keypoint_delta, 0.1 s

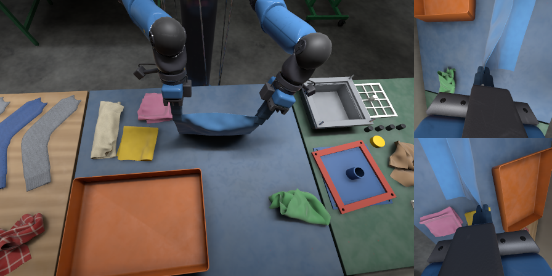R -62 501 280, 3 94 -35, -1 -35 -94, 2. L 192 502 277, -28 91 -29, 1 31 95, 2. Base. Camera 704, 5 92 39, 100 -6 0

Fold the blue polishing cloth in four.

R499512481501499499501502507 L499511482502501499502504507 B500500500
